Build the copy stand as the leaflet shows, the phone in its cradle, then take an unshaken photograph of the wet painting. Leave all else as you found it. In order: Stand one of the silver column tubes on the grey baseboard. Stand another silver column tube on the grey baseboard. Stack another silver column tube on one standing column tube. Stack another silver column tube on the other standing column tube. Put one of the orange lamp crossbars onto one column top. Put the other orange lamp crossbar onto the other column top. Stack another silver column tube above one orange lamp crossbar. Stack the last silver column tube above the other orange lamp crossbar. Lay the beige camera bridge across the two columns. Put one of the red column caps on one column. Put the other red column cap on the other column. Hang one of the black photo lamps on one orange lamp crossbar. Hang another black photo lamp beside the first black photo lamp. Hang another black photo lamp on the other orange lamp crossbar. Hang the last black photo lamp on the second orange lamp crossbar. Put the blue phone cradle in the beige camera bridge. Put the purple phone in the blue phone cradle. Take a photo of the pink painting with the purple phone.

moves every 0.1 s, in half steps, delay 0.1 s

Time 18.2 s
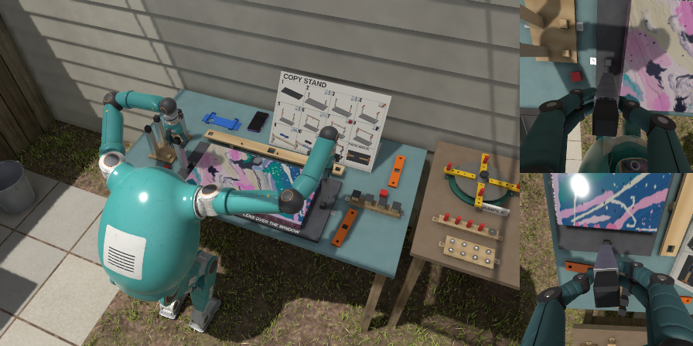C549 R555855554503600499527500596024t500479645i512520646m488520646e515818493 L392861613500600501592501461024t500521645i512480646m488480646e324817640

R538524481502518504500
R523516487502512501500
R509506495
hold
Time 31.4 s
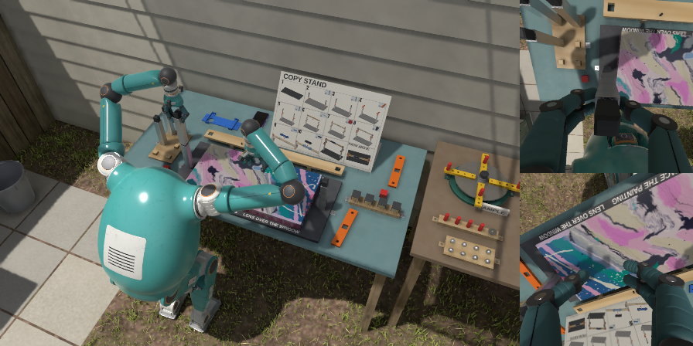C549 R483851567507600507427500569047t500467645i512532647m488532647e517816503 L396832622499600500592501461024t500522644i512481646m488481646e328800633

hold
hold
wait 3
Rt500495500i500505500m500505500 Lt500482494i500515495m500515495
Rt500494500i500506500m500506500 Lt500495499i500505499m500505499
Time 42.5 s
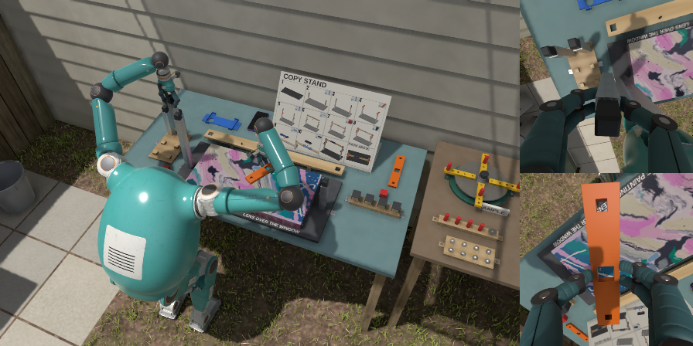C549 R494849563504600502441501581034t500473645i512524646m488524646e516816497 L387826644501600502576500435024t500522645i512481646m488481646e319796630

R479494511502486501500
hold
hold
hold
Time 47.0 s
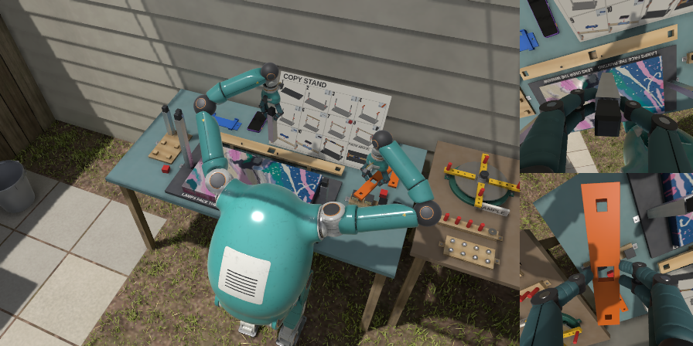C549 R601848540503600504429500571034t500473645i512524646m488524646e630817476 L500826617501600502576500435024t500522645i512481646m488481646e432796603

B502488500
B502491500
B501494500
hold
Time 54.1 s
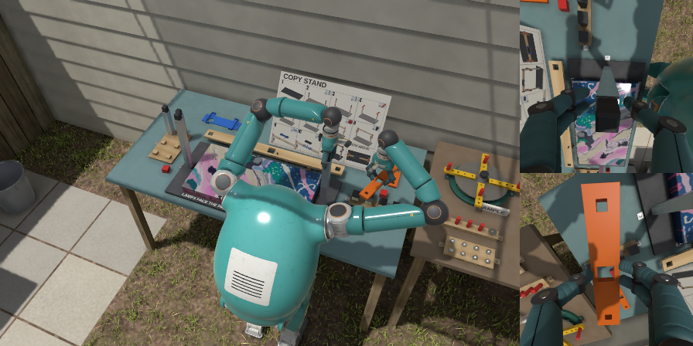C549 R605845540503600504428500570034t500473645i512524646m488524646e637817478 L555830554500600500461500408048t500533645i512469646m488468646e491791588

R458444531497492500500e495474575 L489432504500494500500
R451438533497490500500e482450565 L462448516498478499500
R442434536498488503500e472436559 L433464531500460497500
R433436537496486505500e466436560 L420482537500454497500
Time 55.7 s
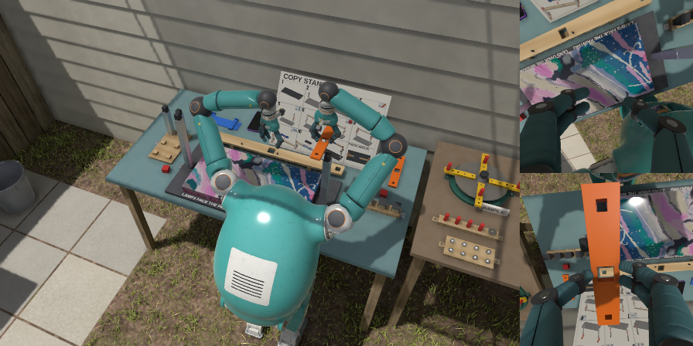C549 R550813566501600500409501542034t500473645i512524646m488524646e606785527 L497829580505600504571499430048t500533645i512468646m488468646e426795597

L416546549502452501500e411546474
L417548547503452500500e415546466
L419550545503454500500
L423550544503456500500
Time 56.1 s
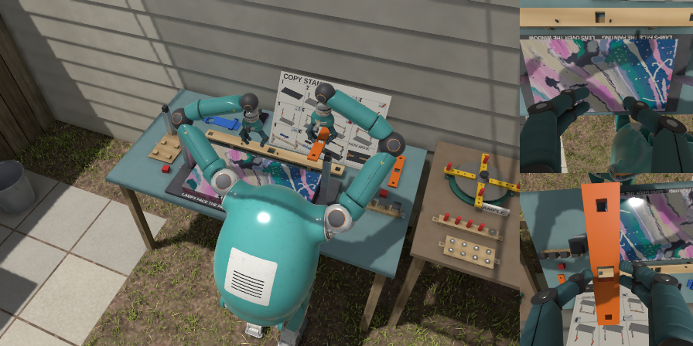C549 R548815567500600500408500540034t500473645i512524646m488524646e606786528 L479839590504600507591500459048t500533645i512468646m488468646e407805591

L428548540502458501500
L443540531502466501500
L460528522502476501500
L479514511502488501500
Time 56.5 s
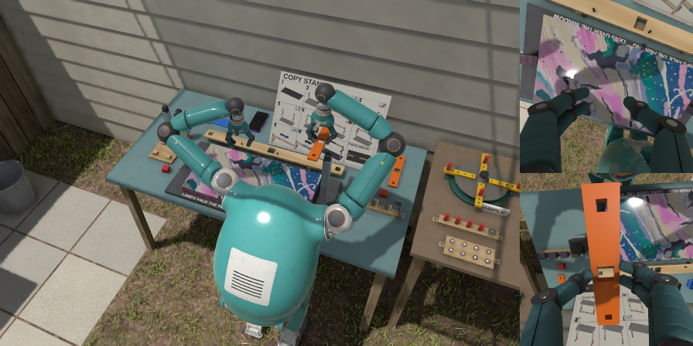C549 R548815567500600500408500540034t500473645i512524646m488524646e606786528 L464849599501600509599500488048t500533645i512468646m488468646e393814582

hold
hold
L501500498500500500500
hold
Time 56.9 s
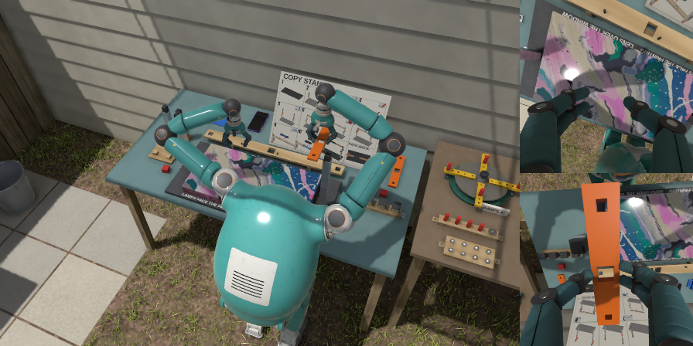C549 R548815567500600500408500540034t500473645i512524646m488524646e606786528 L461851600500600510600500494048t500533645i512468646m488468646e391815580

R500500500
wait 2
R510500480
R521500460498498499500
R528500448
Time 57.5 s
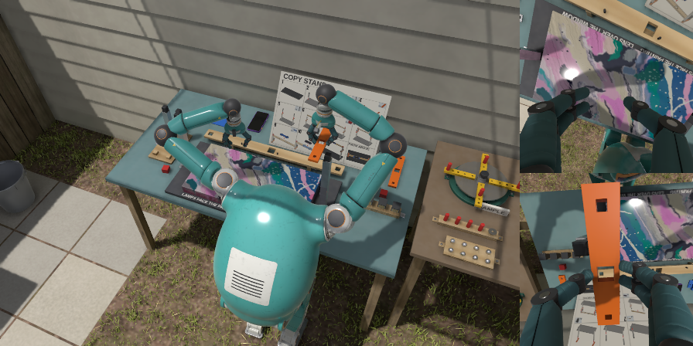C549 R550815564500600500408500540034t500473645i512524646m488524646e607786527 L461851600500600510600500494048t500533645i512468646m488468646e391815580

R528500448
R521508460
R510516477
R503522492
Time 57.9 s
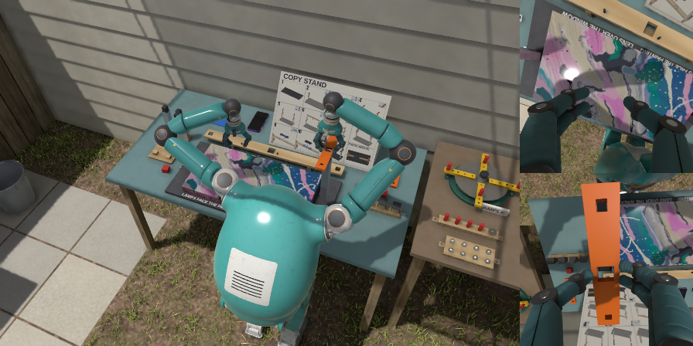C549 R555816555501600500408501539034t500473645i512524646m488524646e613787521 L462851600500600510600500494048t500533645i512468646m488468646e391815580

R501522498
R500514500
hold
hold
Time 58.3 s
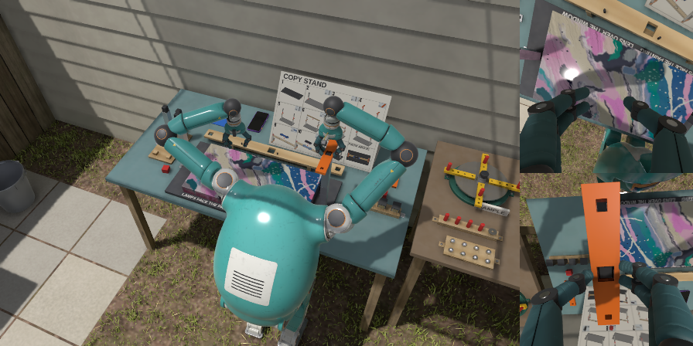C549 R555820554501600500408501539034t500473645i512524646m488524646e615789520 L461851600500600510600500494048t500533645i512468646m488468646e391815580

R499512502
R502526501
R502532501
R500526500e505504497
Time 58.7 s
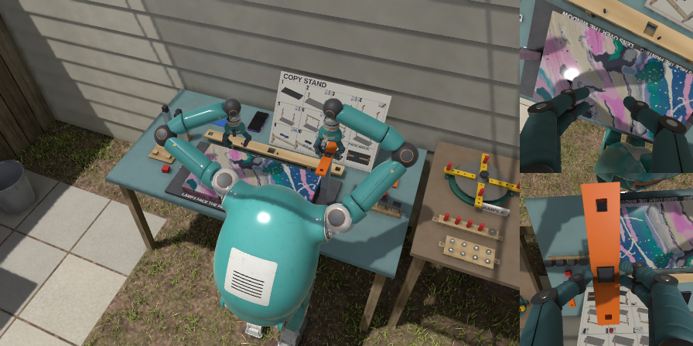C549 R555823554501600500408501539034t500473645i512524646m488524646e616790520 L461851600500600510600500494048t500533645i512468646m488468646e391815580

R500516500
hold
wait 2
R500502500498500499500t500514496i500489497m500489497
Rt500499500i500499500m500499500
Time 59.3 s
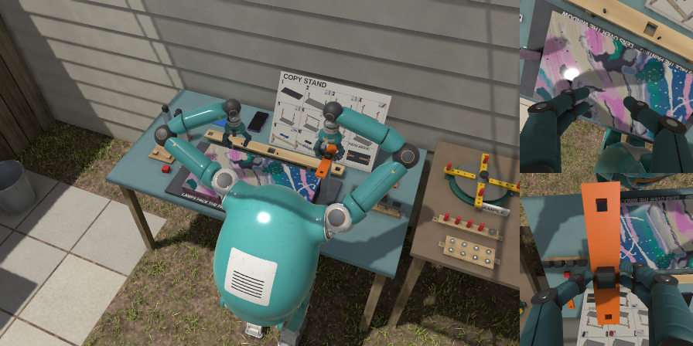C549 R555826554500600500408500539034t500473645i512524646m488524646e617791520 L461851600500600510600500494048t500533645i512468646m488468646e391815580

Rt500499500i500501500m500501500
Rt500498500i500503500m500503500
Rt500497500i500504500m500504500
Rt500492500i500510500m500509500
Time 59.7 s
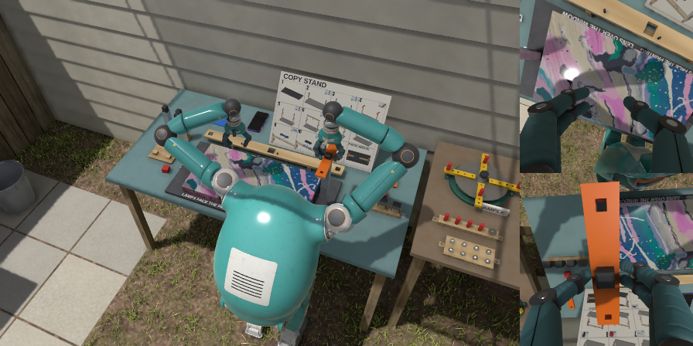C549 R555826554501600499408501539038t500471645i512526646m488526646e617791520 L461851600500600510600500494048t500533645i512468646m488468646e391815580

Rt500490500i500511500m500511500
Rt500493500
Rm500505500
hold
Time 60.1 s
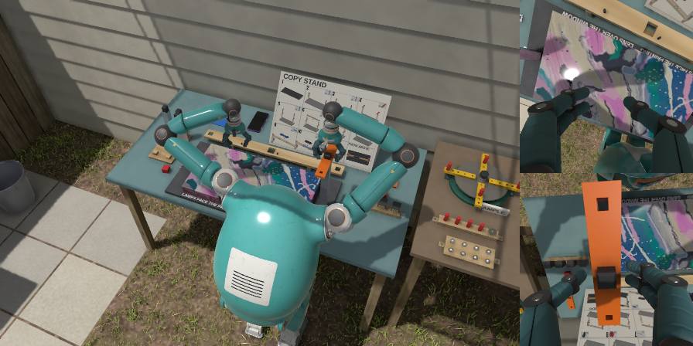C549 R555826554501600499408501539055t500463645i512535646m488535646e617791520 L461851600500600510600500494048t500533645i512468646m488468646e391815580

hold
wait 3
R502488504
R505470514
R513458535499502502500
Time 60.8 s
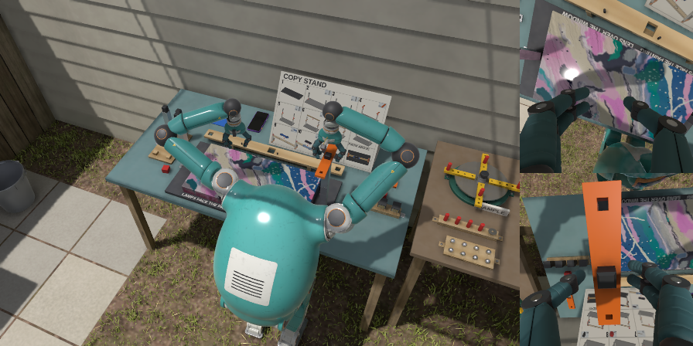C549 R555826554501600499408501539059t500461645i512538646m488538646e616791520 L461851600500600510600500494048t500533645i512468646m488468646e391815580

R524458567498506503500
R538468588498506503500e480502532
R550480592499506502500e482504529
R558492578500504500500
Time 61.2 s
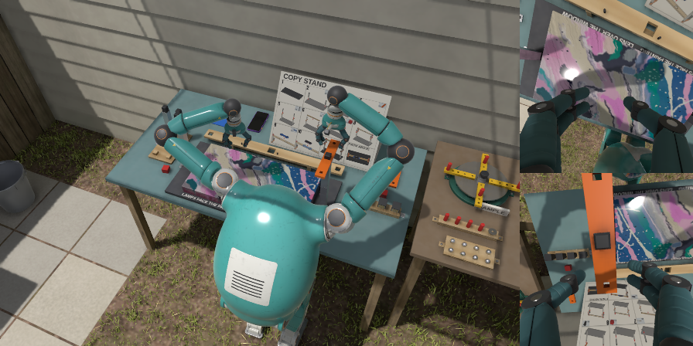C549 R560817567499600497409500542059t500461645i512538646m488538646e613790525 L461851600500600510600500494048t500533645i512468646m488468646e391815580

R557506560
R560520547501502498500
R566532542
R576546536
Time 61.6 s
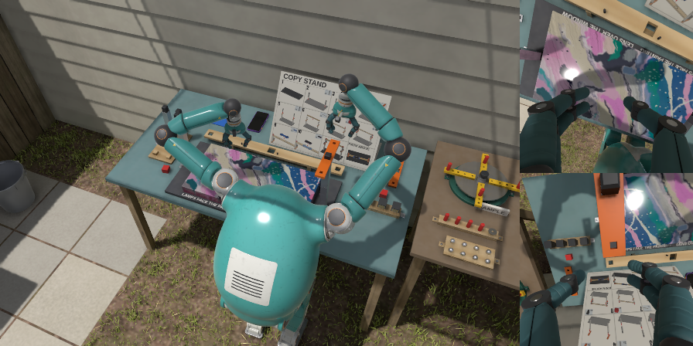C549 R570817580498600497410500543059t500461645i512538646m488538646e612794529 L461851600500600510600500494048t500533645i512468646m488468646e391815580

R581558530503500500500e534532486
R581566526504498498500e537534478
R581570520e537538478
R579574516e534538479
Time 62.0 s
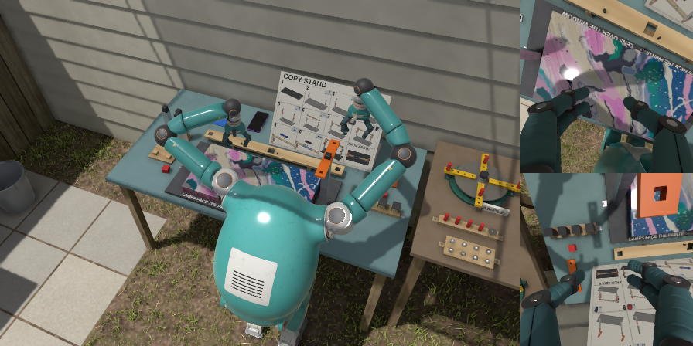C549 R589830588499600498410500543059t500461645i512538646m488538646e619801527 L461851600500600510600500494048t500533645i512468646m488468646e391815580

R577576515501500498500
R576578514502500497500
R574580515
R573580517503500500500
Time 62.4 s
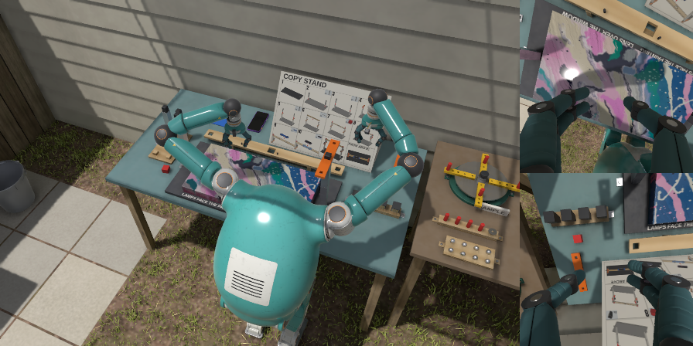C549 R605846592500600499410500543059t500461645i512538646m488538646e626809523 L461851600500600510600500494048t500533645i512468646m488468646e391815580

R572582518
R572582518
R570582522e507530508
R569580526e501526511
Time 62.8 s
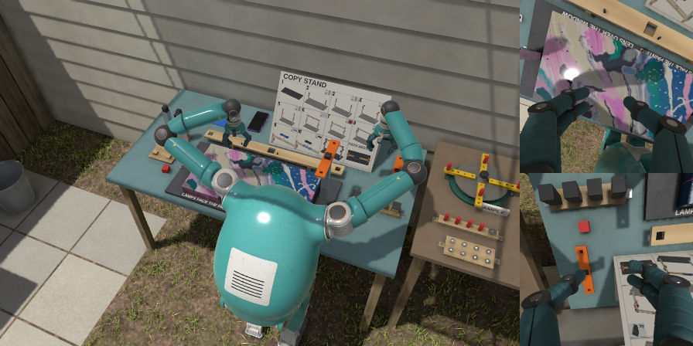C549 R621863595500600500410500543059t500461645i512538646m488538646e630818522 L461851600500600510600500494048t500533645i512468646m488468646e391815580

R567580527
R565576528501498498500
R559570528
R555560528501498498500
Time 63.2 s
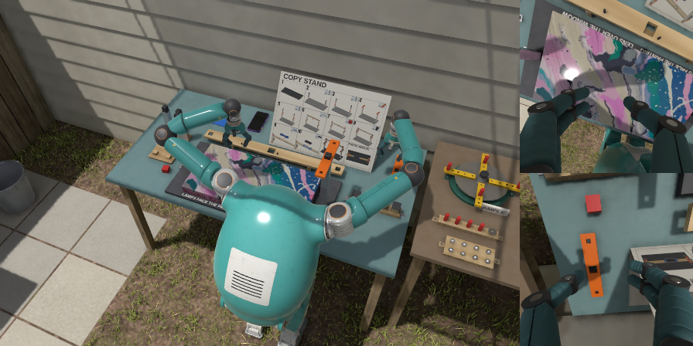C549 R635881601500600500409500542059t500461645i512538646m488538646e630825526 L461851600500600510600500494048t500533645i512468646m488468646e391815580

R549554525501496498500
R541546522
R534538519500498500500
R523526513498498499500
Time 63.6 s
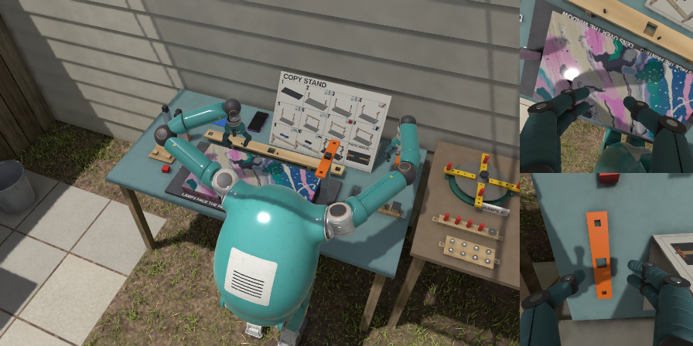C549 R646893606500600500408500540059t500461645i512538646m488538646e626833534 L461851600500600510600500494048t500533645i512468646m488468646e391815580

hold
hold
hold
hold
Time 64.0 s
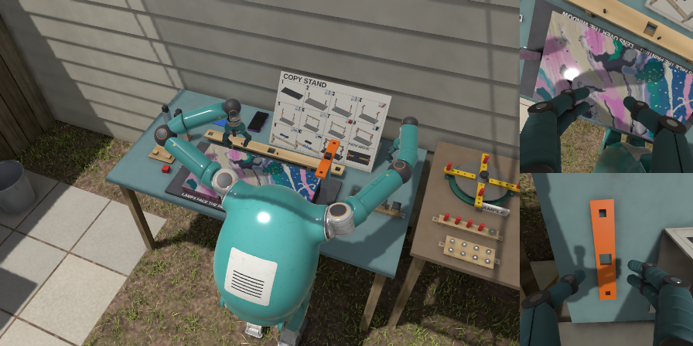C549 R649896608500600499408500539059t500461645i512538646m488538646e623835538 L461851600500600510600500494048t500533645i512468646m488468646e391815580

R502500501
hold
hold
hold
R500518500
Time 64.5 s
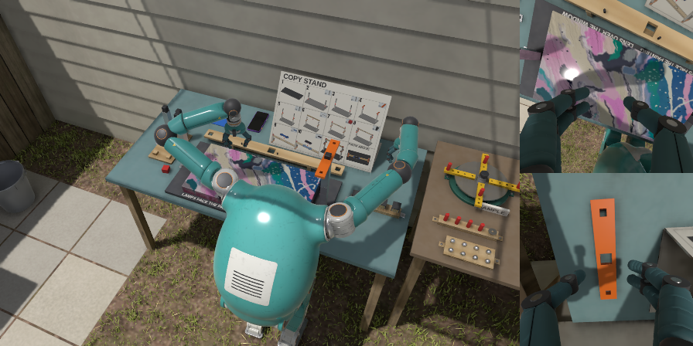C549 R649896608500600500408500539059t500461645i512538646m488538646e623835538 L461851600500600510600500494048t500533645i512468646m488468646e391815580

R500538500
R500552500502498501500
R500556500
R501550498
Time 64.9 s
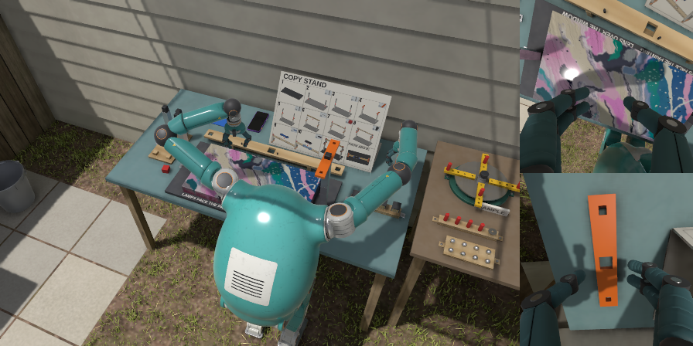C549 R649903608500600500408500539059t500461645i512538646m488538646e624838538 L461851600500600510600500494048t500533645i512468646m488468646e391815580

R501538498
R500520500
hold
R500500500
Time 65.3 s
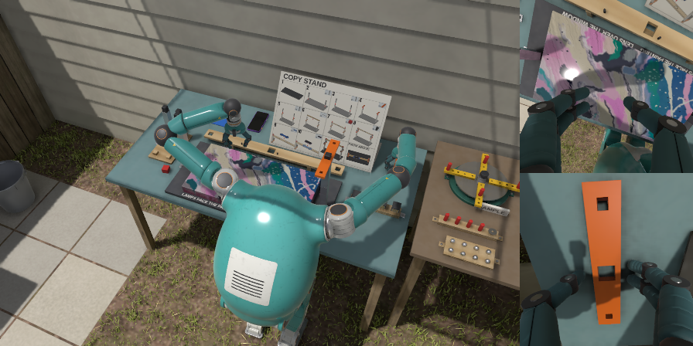C549 R649911608500600500408500539059t500461645i512538646m488538646e624843538 L461851600500600510600500494048t500533645i512468646m488468646e391815580

hold
Rt500504500i500496500m500496500
Ri500495500m500495500
Rt500505500
Rt500504500i500495500m500495500
Rt500504500i500495500m500495500
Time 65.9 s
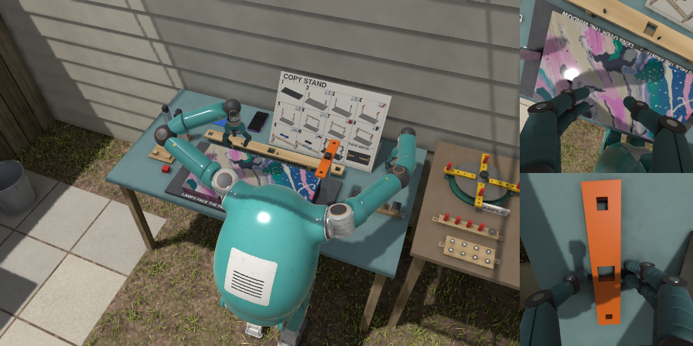C549 R649911608500600500408499539052t500465645i512535646m488534646e624843538 L461851600500600510600500494048t500533645i512468646m488468646e391815580

Rt500504500i500495500m500495500
Rt500504500i500495500m500495500
Rt500504500i500495500m500495500
Rt500504500i500495500m500495500
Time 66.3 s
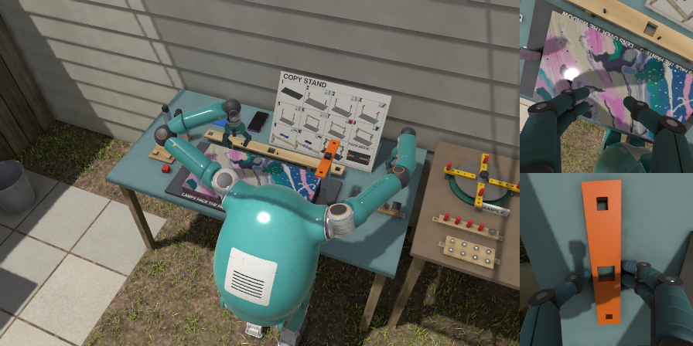C549 R649911608500600500408499539044t500469645i512530646m488529646e624843538 L461851600500600510600500494048t500533645i512468646m488468646e391815580

Rt500504500i500495500m500495500
Rt500499500i500495500m500501500
Rt500505499i500496499m500496499
Rt500516495i500489497m500488496
Rt500527490i500482494m500480494
R500498500t500528489i500480493m500479493 L498498503
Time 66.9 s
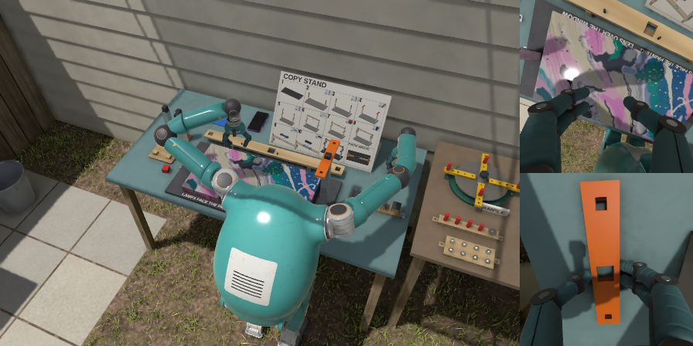C549 R649911608500600500408499539036t500472645i512525646m488525646e624843538 L461851600500600510600500494048t500533645i512468646m488468646e391815580

R500480497i500479493m500478493e504480495 L486492517500494500500
R500460490500498500500 L474486533501486498500
R502444471501492498500 L463482544503480500500
R501438453504486498500 L456478552502478501500
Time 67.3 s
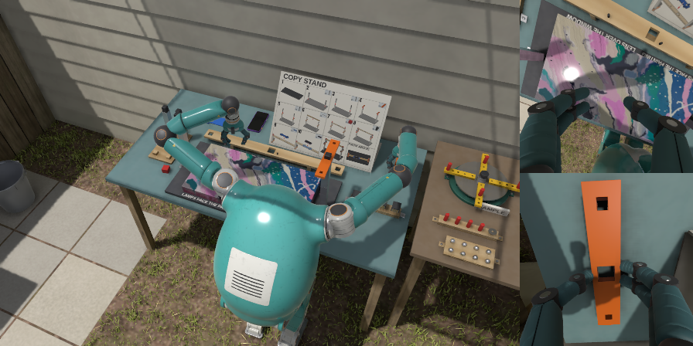C549 R649907607500600500408500538034t500474645i512525646m488525646e625839537 L459850604500600510600500498048t500533645i512468646m488468646e390816579

R503440444507486498500 L456478557502478501500
R503448444507492498500 L455478561502476501500
R504442440512496497500 L447478570500472500500
R506432428517500495500 L441478578500470500500
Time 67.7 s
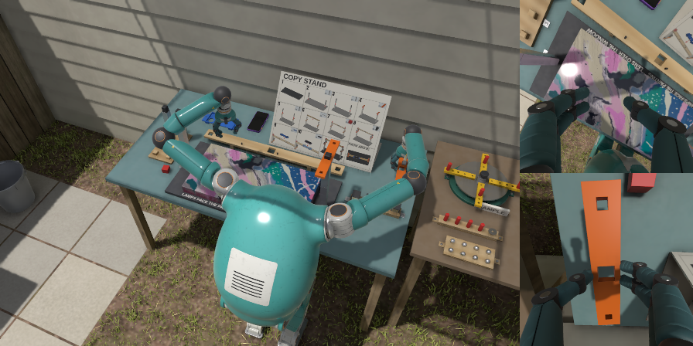C549 R650896598501600504405500531034t500474645i512525646m488525646e634831520 L451845614499599510599500513048t500533645i512468646m488468646e389816578

R506428418518506494500 L438478579502470501500
R504430417517510495500 L440478577502472501500
R503432416515512497500 L446482569502474501500
R501432414514514495500 L452486559503478502500
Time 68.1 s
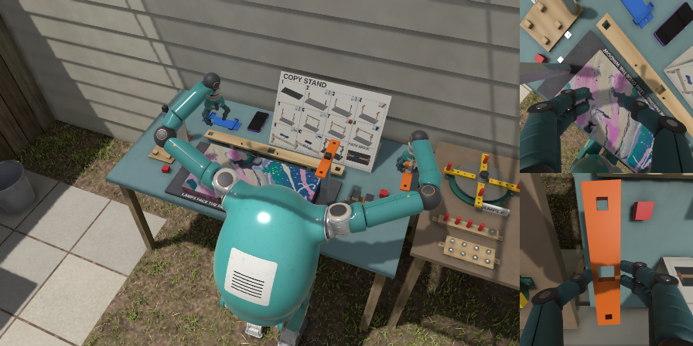C549 R651880580507598517406500534034t500474645i512525646m488525646e639824496 L436840632497600509593500536048t500533645i512468646m488468646e391816581

R498434412511514496500 L452486554503480502500
R495436412507514498500 L454484553502480501500
R491436414506512499500 L460486545502482501500e516488512
R487436413504510498500 L468490534503488502500e511486506
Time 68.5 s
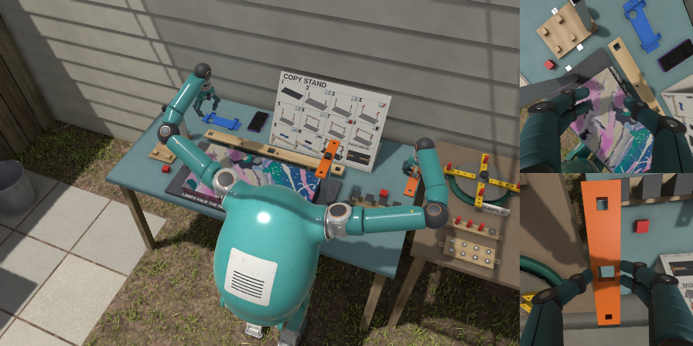C549 R651866562512596525410500543034t500474645i512525646m488525646e637819473 L426837645495599509586500551048t500533645i512468646m488468646e394815584

R484438411503506500500e475502425 L484492518503494502500
R479438413
R476442417500500500500
R476446423501498498500 L500500500500500500500
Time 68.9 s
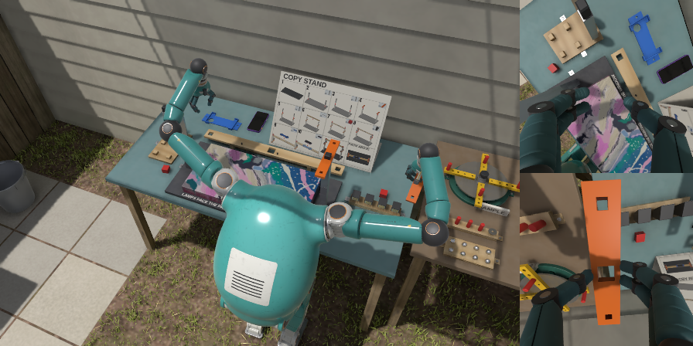C549 R648854545514595527412500548034t500474645i512525646m488525646e631819456 L422835649493599510583500556048t500533645i512468646m488468646e396813585

R480458438501496498500
R485470460500494500500
R492484481
hold
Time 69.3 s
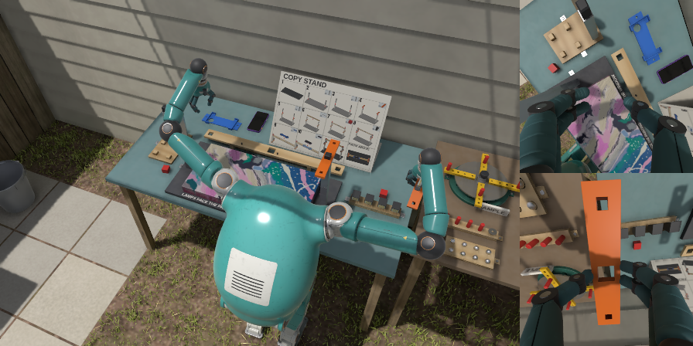C549 R644843530515595529411500546034t500474645i512525646m488525646e626820446 L422835649493599510583500556048t500533645i512468646m488468646e396813585

hold
hold
B500501500
B499505500
B498510500
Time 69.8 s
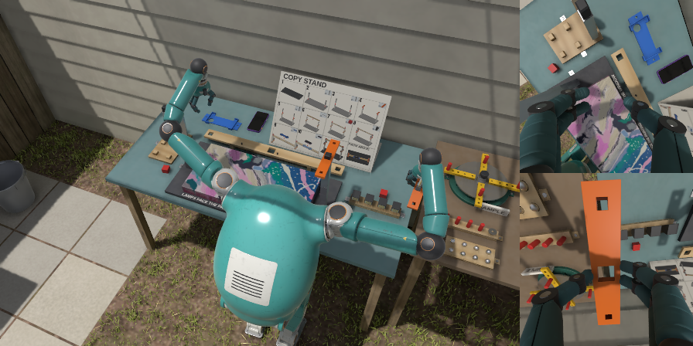C549 R643842529514595528411500545034t500474645i512525646m488525646e626820446 L422835649493599510583500556048t500533645i512468646m488468646e396813585

R497498500 B498515501
B497519501
B496523501
B495527500
